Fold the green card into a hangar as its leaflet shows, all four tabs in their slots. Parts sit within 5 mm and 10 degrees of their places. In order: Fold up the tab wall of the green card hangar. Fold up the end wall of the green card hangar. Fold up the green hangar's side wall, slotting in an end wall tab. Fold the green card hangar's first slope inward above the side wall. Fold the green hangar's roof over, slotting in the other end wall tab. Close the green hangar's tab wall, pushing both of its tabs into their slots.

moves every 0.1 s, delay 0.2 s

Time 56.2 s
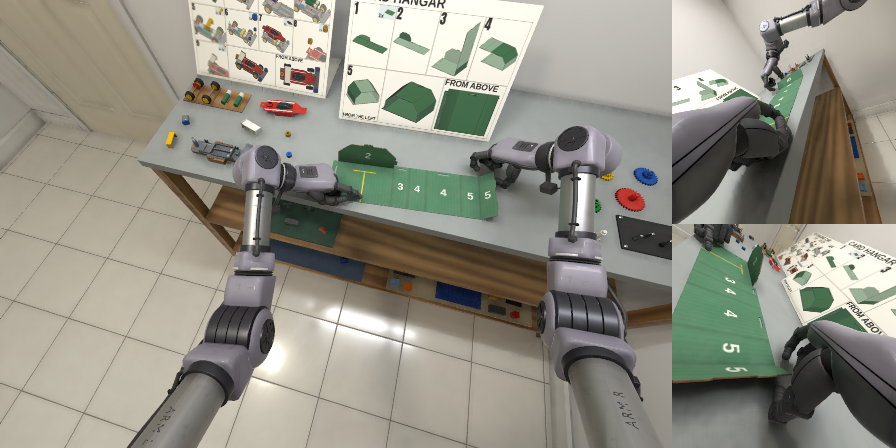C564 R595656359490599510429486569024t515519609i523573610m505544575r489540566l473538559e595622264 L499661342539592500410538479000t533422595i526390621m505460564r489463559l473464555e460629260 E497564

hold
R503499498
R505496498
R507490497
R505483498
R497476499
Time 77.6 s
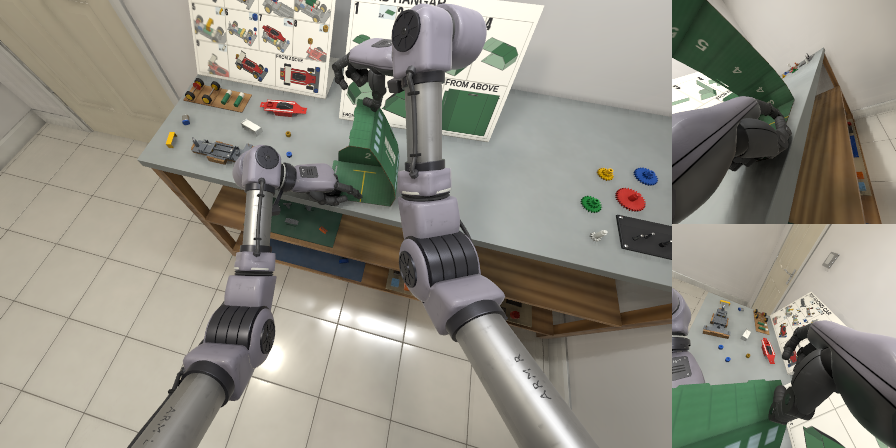C564 R510606372480597511431478568024t515520608i523573610m505544575r489540566l473538559e537604283 L499661342539592500410538479000t533422595i526390621m505460564r489463559l473464555e461629260 E497564

R520493497 Li499511504
R522492496
R525493495
R527494495
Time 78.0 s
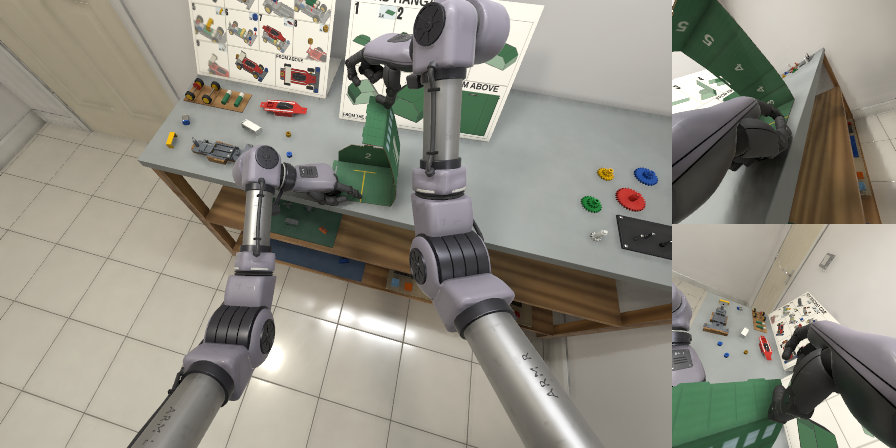C564 R518602371480597511431478568024t516520609i523573610m505544575r489540566l473538559e543605284 L499661342539592500410538479000t533422595i526390621m505460564r489463559l473464555e461629260 E497564

R529495494500500500500
R530496494 Li499511503
R529498495
R528499495
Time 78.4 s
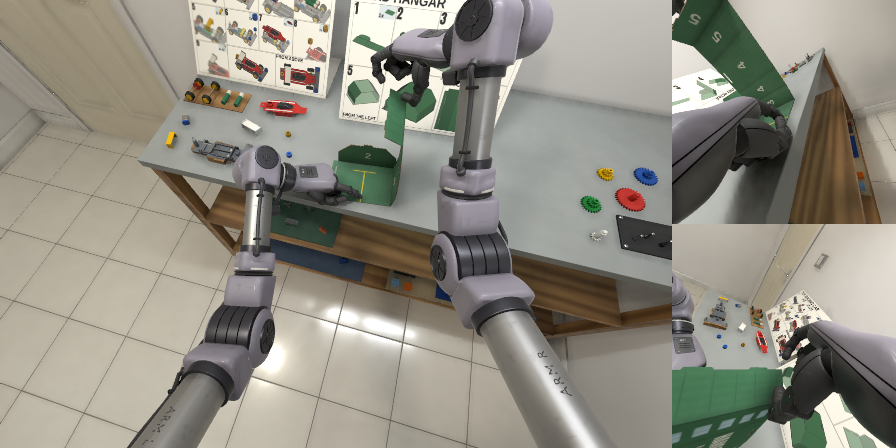C564 R530600369480597512431477568025t516519609i523573610m505544575r489540566l473538559e552606284 L499661342539592500410538479000t533422595i526390621m505460564r489463559l473464555e460629260 E497564

R520500496
R513501497
R506501498
R502500499
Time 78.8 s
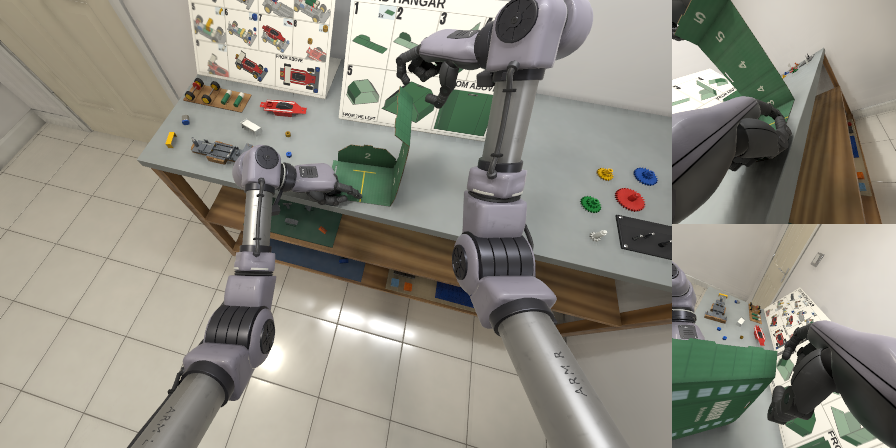C564 R539599368480597511431477568025t516519609i523573610m505544575r489540566l473538559e559607284 L499661342539592500410538479000t533422595i526390621m505460564r489463559l473464555e460629260 E497564

hold
hold
R503508499500502503500
R507518499500504506500 L499506498
R511529498501505510500
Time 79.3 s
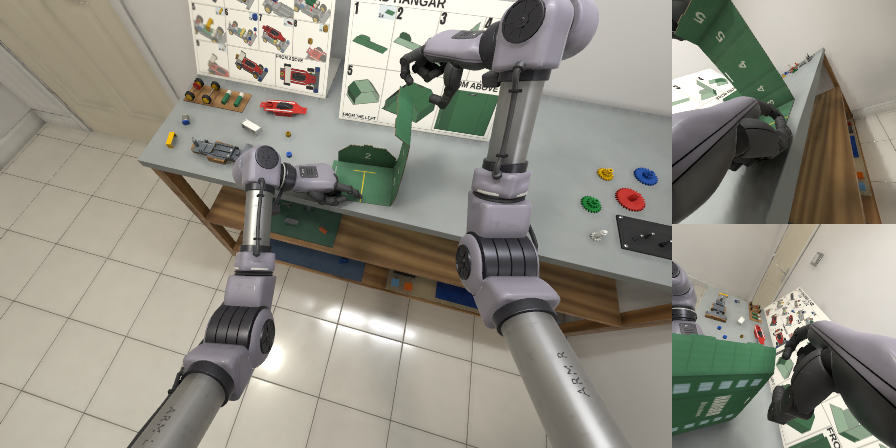C564 R540600368479597512431477569025t516519609i523573610m505544575r489540566l473538559e560608283 L499661342539592500410538479000t533422595i526390621m505460564r489463559l473464555e461629260 E497564

R512537498501506514500 L499506498
R509542499501506515500
R505546500500506515500
R501546500500505514500 L499506498
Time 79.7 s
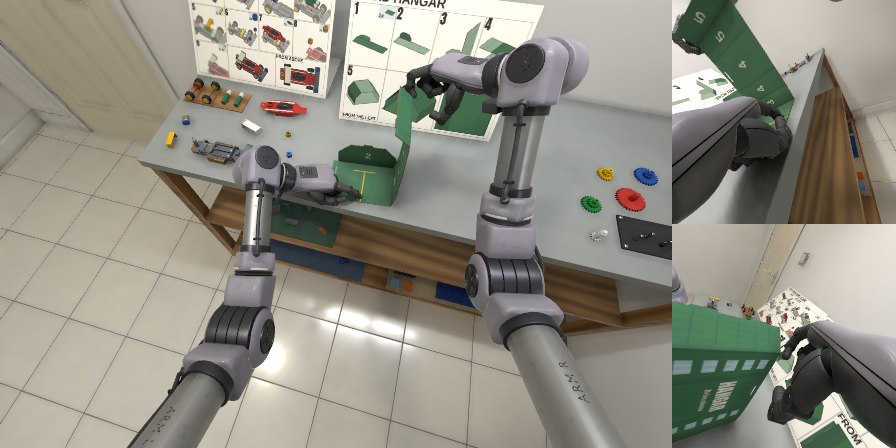C564 R544610367467593514439468573025t516519609i523573610m505544575r489540566l473538559e567617277 L499661342539592500410538479000t533422595i526390621m505460564r489463559l473464555e460629260 E497564

R500545499501504514500
R497541500501503511500
R494537500500503507500
R491529501500502504500
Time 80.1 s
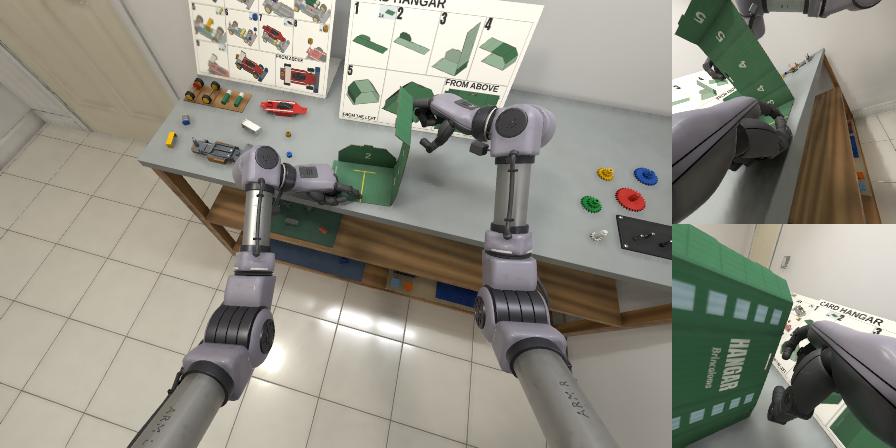C564 R544631368448583518455455577025t516519609i523573610m505544575r489540566l473538559e573630265 L499661342539592500410538479000t533422595i527389621m505460564r489463559l473464555e460629260 E497564

R489525501
R488518501 Li499512504
R488511501 Li499512504
R489505501 Li499512504
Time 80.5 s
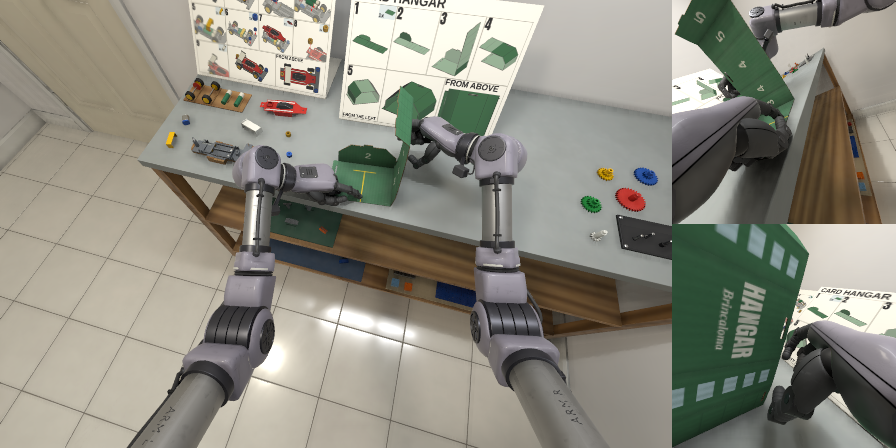C564 R540642369444580519459453578025t516519609i523573610m505544575r489540566l473538559e571633263 L499661342539592500410538479000t533422595i527389621m505460564r489463559l473464555e460629260 E497564

R491501501
R493500500t500501500 Li499513504
R494500500
hold
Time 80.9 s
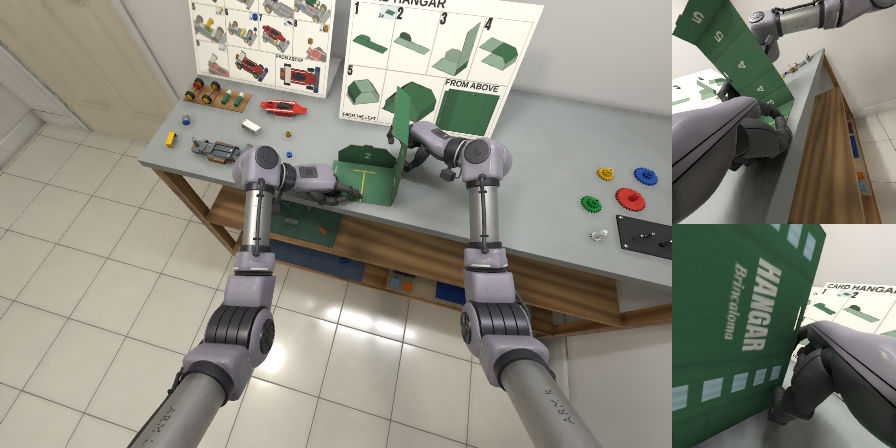C564 R536645369444581519458453578026t515518609i523573610m505544575r489540566l473538559e567633263 L499661342539592500410538479000t533422595i527389621m505460564r489463559l473464555e460629260 E497564

R498501499
hold
Rt501502500
Rt501502500
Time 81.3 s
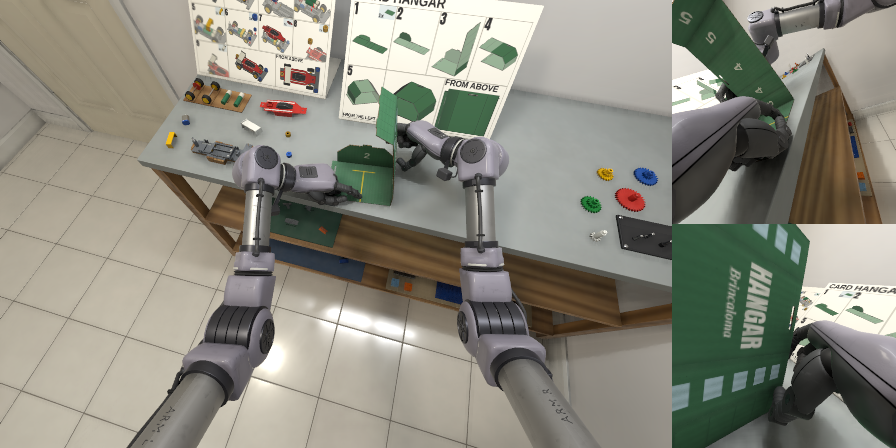C564 R535645369444581519458453578025t515519609i523573610m505544575r489540566l473538559e566633263 L499661342539592500410538479000t533422595i526390621m505460564r489463559l473464555e460629260 E497564

R500500499500499500500t501502499
R501497500t502502499
R501491500500499499500
R501486500500499499500
R499484500500499499500t500499501
